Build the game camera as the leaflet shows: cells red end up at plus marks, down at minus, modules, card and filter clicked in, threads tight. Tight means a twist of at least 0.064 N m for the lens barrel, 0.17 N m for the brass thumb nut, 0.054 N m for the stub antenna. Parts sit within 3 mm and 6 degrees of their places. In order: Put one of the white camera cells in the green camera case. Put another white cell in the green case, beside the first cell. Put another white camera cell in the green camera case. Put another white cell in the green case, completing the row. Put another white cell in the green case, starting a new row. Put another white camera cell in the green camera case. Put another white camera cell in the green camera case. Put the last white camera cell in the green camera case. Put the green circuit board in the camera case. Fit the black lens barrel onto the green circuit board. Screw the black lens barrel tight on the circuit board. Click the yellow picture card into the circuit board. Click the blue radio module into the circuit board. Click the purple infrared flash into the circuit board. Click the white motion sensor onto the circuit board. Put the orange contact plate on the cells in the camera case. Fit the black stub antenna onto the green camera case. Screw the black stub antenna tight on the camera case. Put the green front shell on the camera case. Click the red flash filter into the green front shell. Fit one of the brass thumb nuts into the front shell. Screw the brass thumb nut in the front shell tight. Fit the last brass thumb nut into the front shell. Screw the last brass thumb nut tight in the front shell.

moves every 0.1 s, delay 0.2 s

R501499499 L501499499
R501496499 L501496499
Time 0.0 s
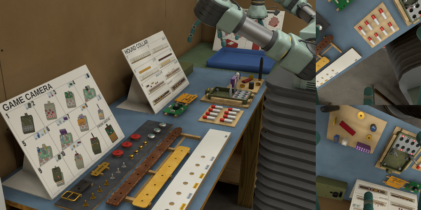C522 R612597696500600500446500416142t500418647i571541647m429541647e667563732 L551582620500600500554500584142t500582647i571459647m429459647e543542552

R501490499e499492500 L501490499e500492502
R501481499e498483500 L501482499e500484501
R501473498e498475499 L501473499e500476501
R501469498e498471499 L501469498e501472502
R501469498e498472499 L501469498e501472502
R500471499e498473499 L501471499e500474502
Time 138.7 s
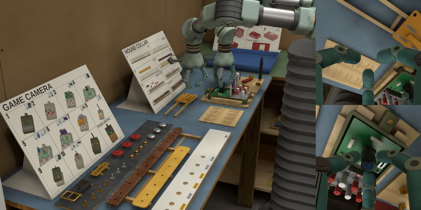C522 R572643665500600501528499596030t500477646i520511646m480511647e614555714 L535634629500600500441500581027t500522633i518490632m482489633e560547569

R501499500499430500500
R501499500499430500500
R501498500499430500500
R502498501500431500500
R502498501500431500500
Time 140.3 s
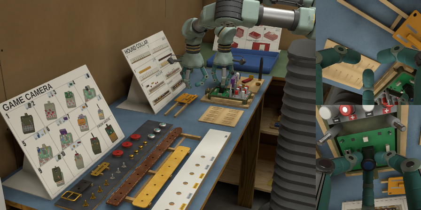C522 R572643665500600500410500456020t500482647i516509647m484509647e613548711 L535634629500600500441500581027t500522633i518490632m482489633e560547569

R502499500500536500500m512493494
R501500500500548500500
R501500500500553500500
R501500500500553500500t500509495i488493493m513492493
R501500500500554501500t500511495i486492492m515491492
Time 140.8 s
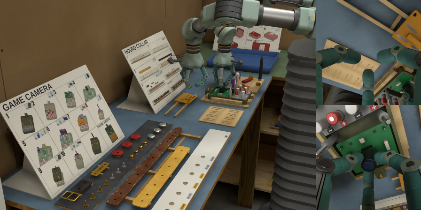C522 R573643665500600500401500489019t500483646i516509646m485509646e613549711 L535634629500600500442500581027t500522633i518490632m482489633e560547569

R501500501500554501500t500512494i485491491m517491491
R502500501500554500500i485492492
R502500501500553500500m516491491
R501500500500553500500
R501500500501554500500
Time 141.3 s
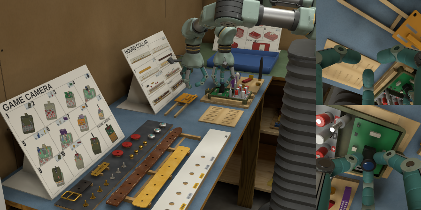C522 R572643665500600500419500559018t500483646i515508646m485508646e613551712 L535634629500600500441500581027t500522633i518490632m482489633e560547569

R501500500500554500500
R502499500500554500500
R502500501500554501500
R502500501501553500500
R501500501500553500500
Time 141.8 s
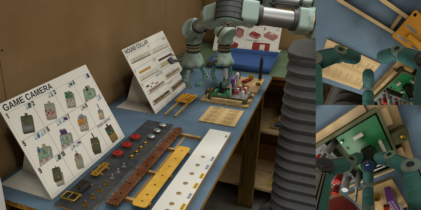C522 R573643665501600500496500600018t500483646i515509646m485508646e614554713 L535634629500600500441500581027t500522633i518490632m482489633e560547569

R501500501500554500500
R502500501500554501500
R502500501501554500500
R502500500500554500500
R501499500500554500500
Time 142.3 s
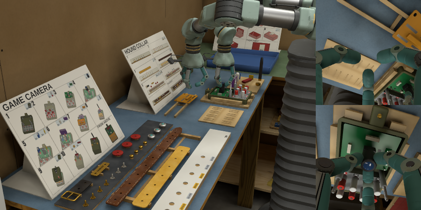C522 R573643665501600500564500577018t500483646i515509646m485508646e614557715 L535634629500600500442500581027t500522633i518490632m482489633e560547569

R502500500500553500500
R502500500500553500500
R502500500500554500500
R502500500501554500500
R502500500501554500500
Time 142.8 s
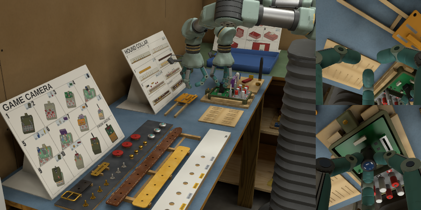C522 R572643665500600500600500498018t500483646i515508646m485508646e615562716 L535634629500600500442500581027t500522633i518490632m482489633e560547569

R502499500500553500500
R502500500500554500500
R502500500500554500500
R502500500500554500500
R502500500500553500500
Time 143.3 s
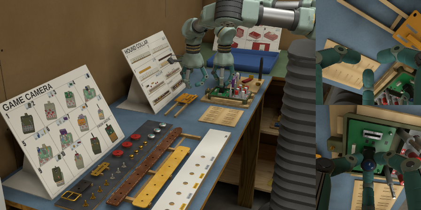C522 R572643665500600500566500425018t500483646i515508646m485508646e616566718 L534634629500600500441500581027t500522633i518490632m482489633e560547569

R502499500500553500500
R502500500500553500500
R502500500500554500500
R502500500500554500500
R502500500500554500500
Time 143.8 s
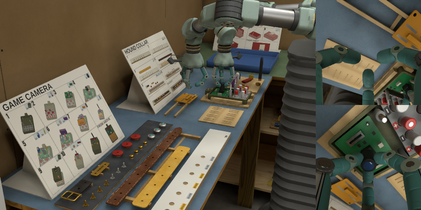C522 R572643665500600500491500400018t500483646i515508646m485508646e617572718 L535634629500600500441500581027t500522633i518490632m482489633e560547569

R502500500501553500500
R502500500501544500500
R501500500500526500500
hold
R502499500500502500500
